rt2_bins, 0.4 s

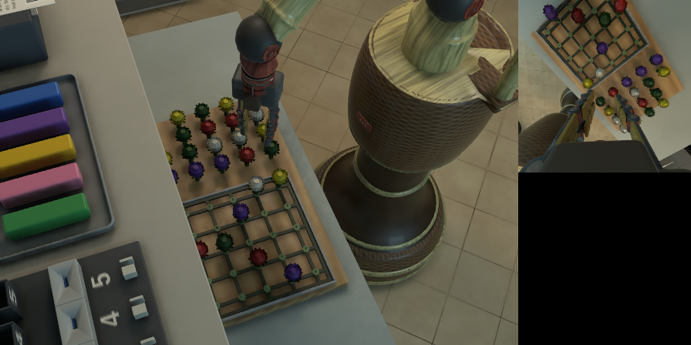R 555 25 235, -1 0 -100, 68 -73 -1, 42. Camera 941 637 1272, -28 -43 -86, -86 51 2

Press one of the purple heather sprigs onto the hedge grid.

0 147 111 96 128 127 183 173
